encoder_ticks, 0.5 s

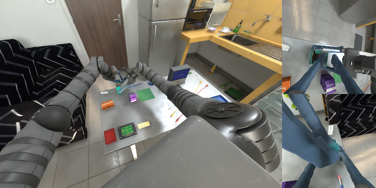R joints 43 32 -29 60 -117 90 -100, 667 -224 38, 21 74 -64, 96 -28 0, 51. L joints 73 -16 -65 38 -134 74 14, 663 -245 119, 21 -49 -85, -25 -86 44, 16. Camera 84 -45 624, 55 -38 -75, -57 -82 0
2543,2408,1717,2735,711,3073,915,51,2874,1864,1308,2477,524,2894,2211,16

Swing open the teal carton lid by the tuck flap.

2543,2407,1716,2734,711,3073,916,47,2925,1954,1295,2640,529,2995,2261,45
